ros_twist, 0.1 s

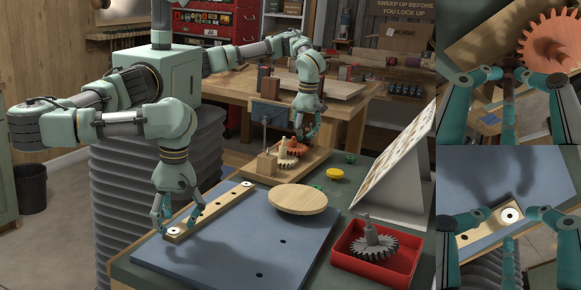R 322 -460 59, 0 0 -100, -95 -31 0, 55, tips 0 -35 146, 31 18 146, -31 18 147. L 458 190 87, 1 0 -100, -20 -98 0, 19, tips 0 18 145, 16 -8 145, -16 -8 145. Base. Camera 732 -1208 565, -36 86 -35, 92 40 4

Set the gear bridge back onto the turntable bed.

right_twist: {linear: {x: 0.000, y: 0.000, z: 0.000}, angular: {x: 0.00, y: 0.00, z: 0.00}}
right_gripper: {position: 0.055}
right_thumb: {thumb_x: 0.000, thumb_y: 0.000, thumb_z: 0.000}
right_index: {index_x: 0.000, index_y: 0.000, index_z: 0.000}
right_middle: {middle_x: 0.000, middle_y: 0.000, middle_z: 0.000}
left_twist: {linear: {x: 0.000, y: 0.000, z: 0.000}, angular: {x: 0.00, y: 0.00, z: 0.00}}
left_gripper: {position: 0.004}
left_thumb: {thumb_x: 0.005, thumb_y: 0.051, thumb_z: 0.035}
left_index: {index_x: 0.043, index_y: -0.022, index_z: 0.031}
left_middle: {middle_x: -0.054, middle_y: -0.036, middle_z: 0.050}
cmd_vel: {linear: {x: 0.000, y: 0.000}, angular: {z: 0.00}}
